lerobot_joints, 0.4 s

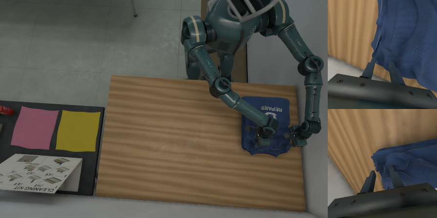R joints 90 -9 -100 34 -96 72 -27, 652 24 889, 31 -1 -95, -91 30 -30, 38. L joints 89 18 -102 39 97 -64 -86, 699 206 872, 30 -7 -95, -91 29 -31, 38. Torso joints 344. Base. Camera 590 -488 2018, -21 4 -98, 24 97 -1
{"right_j1.pos": 89.7, "right_j2.pos": -9.0, "right_j3.pos": -99.9, "right_j4.pos": 34.0, "right_j5.pos": -95.5, "right_j6.pos": 71.6, "right_j7.pos": -27.1, "right_grip.pos": 35, "left_j1.pos": 89.1, "left_j2.pos": 18.0, "left_j3.pos": -101.9, "left_j4.pos": 38.9, "left_j5.pos": 96.5, "left_j6.pos": -63.9, "left_j7.pos": -86.5, "left_grip.pos": 34, "t1.pos": 344.2, "forward.pos": 0.0, "left.pos": 0.0, "turn_left.pos": 0.0}

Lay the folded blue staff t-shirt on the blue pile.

{"right_j1.pos": 88.9, "right_j2.pos": -9.0, "right_j3.pos": -99.9, "right_j4.pos": 33.5, "right_j5.pos": -95.2, "right_j6.pos": 71.7, "right_j7.pos": -27.2, "right_grip.pos": 35, "left_j1.pos": 88.0, "left_j2.pos": 15.8, "left_j3.pos": -101.4, "left_j4.pos": 34.6, "left_j5.pos": 97.1, "left_j6.pos": -65.2, "left_j7.pos": -88.7, "left_grip.pos": 34, "t1.pos": 344.1, "forward.pos": 0.0, "left.pos": -0.1, "turn_left.pos": 0.0}
